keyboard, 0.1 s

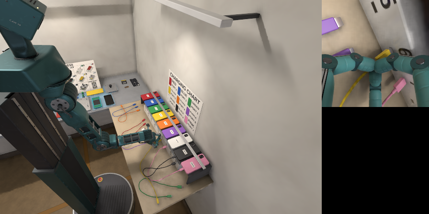R 7 985 715, 53 79 30, 79 -32 -53, 0, tips 0 -9 137, 6 3 135, -8 5 137. Base. Camera 1016, 2 67 75, 100 -3 0

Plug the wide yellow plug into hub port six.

> d3 w1 z6
